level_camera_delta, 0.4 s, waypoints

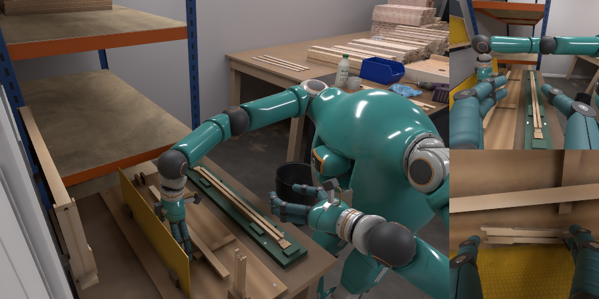R -140 644 632, -7 100 -6, 54 -1 -84, 126, tips 0 -81 142, 12 79 144, -12 80 143. L 141 441 570, -59 17 79, 80 0 60, 55, tips 0 37 145, 12 -35 146, -12 -35 146. Base. Camera 676, 0 50 87, 100 0 0

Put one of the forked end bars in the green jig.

R497515498500501500500t500500500i500501500m500501500 L500500500500500500501t500500500i500500500m500500500 B500500500
